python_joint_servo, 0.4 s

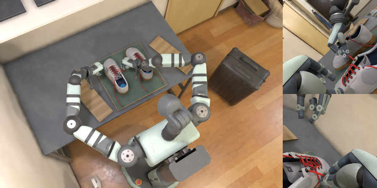R joints 98 39 76 105 31 22 -51, 573 -41 879, 16 33 -93, 90 34 27, 0, tips 11 36 105, 14 43 105, 6 37 56, -8 35 50. L joints 99 37 85 74 42 -36 -108, 587 89 931, 5 -29 -96, -26 92 -29, 9, tips 13 -24 104, 13 -54 106, 5 -37 63, -8 -34 56. Torso joints 638. Base. Camera -30 280 2260, 27 -23 -94, -51 -86 6
right.servo_j([1.712, 0.683, 1.333, 1.838, 0.540, 0.392, -0.881])
right.gripper.move(0.000)
right.move_thumb(0.011, 0.036, 0.105)
right.move_index(0.014, 0.043, 0.105)
right.move_middle(0.006, 0.037, 0.056)
right.move_ring(-0.008, 0.035, 0.050)
left.servo_j([1.730, 0.653, 1.476, 1.295, 0.734, -0.625, -1.882])
left.gripper.move(0.009)
left.move_thumb(0.013, -0.024, 0.104)
left.move_index(0.013, -0.054, 0.106)
left.move_middle(0.005, -0.037, 0.063)
left.move_ring(-0.008, -0.034, 0.056)
torso.move(0.638)
base.move(0.000, 0.000, 0.000)

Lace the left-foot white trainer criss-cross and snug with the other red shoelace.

right.servo_j([1.704, 0.667, 1.333, 1.849, 0.536, 0.408, -0.857])
right.move_thumb(0.013, 0.046, 0.103)
right.move_index(0.016, 0.033, 0.102)
left.gripper.move(0.008)
left.move_thumb(0.013, -0.025, 0.105)
left.move_index(0.013, -0.055, 0.106)
left.move_middle(0.005, -0.037, 0.062)
